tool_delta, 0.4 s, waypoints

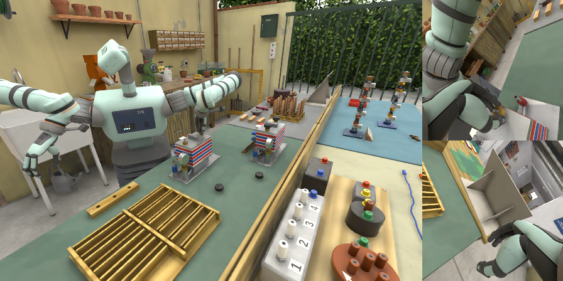R -513 331 504, -15 99 1, -33 -5 -94, 38, tips 12 14 104, 20 64 105, 5 65 105. L -58 371 871, 0 100 0, 43 0 -90, 13, tips 13 -24 104, 20 -50 106, 5 -50 105. Base. Camera 537, -1 44 90, 100 3 0

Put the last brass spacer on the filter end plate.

R500500500501500500499t500500500i500501500m500499500 L500499505500500500487t501488496i499508497m500504498 B500500500
